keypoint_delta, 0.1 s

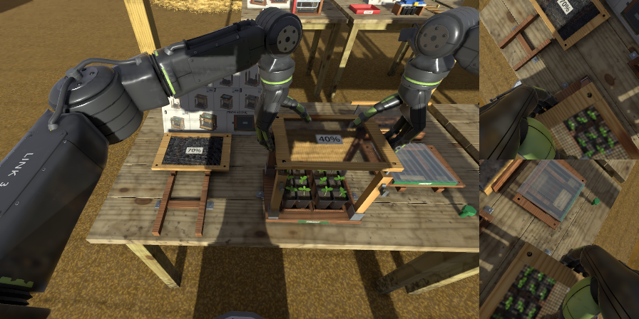R 312 347 401, -56 83 3, 82 56 -8, 78, tips 15 0 124, 21 93 125, 4 93 126, -12 94 122, -28 95 107. L 117 342 406, 69 73 0, 73 -68 4, 78, tips 15 0 124, 21 -93 125, 4 -93 126, -13 -94 122, -28 -95 107. Base. Head 2 48. Camera 609, 0 74 67, 100 0 0

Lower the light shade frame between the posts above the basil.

R500503499504503500497498501t500501500i500500500m500500500r500500500l500500500 L500503499t500500500i500501500m500500500r500500500l500500500 B500500500
